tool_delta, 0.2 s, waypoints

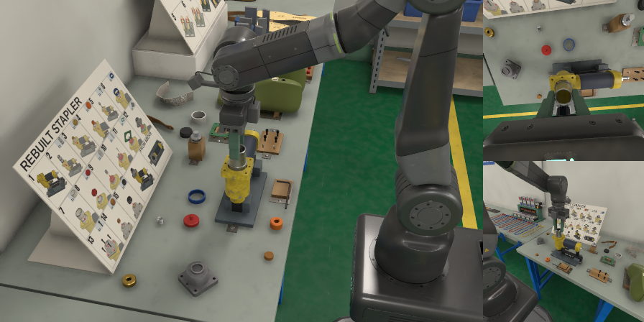R -5 681 899, 0 100 0, 21 0 98, 34. Base. Camera 1673, 0 62 78, 100 -1 0

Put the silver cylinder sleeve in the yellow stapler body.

R500500517500500500494
